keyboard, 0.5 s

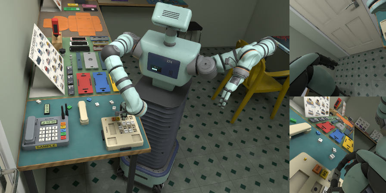R -20 852 924, -18 98 9, -20 -13 97, 10, tips 13 23 91, 16 54 92, 6 38 52. L 417 620 825, 0 100 0, 55 0 83, 81, tips 13 10 103, 18 -89 104, 3 -90 105. Base. Camera 933, 7 61 79, 99 -11 0

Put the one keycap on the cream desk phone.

R> d7 f33 s59 i1 q3 j2 x10
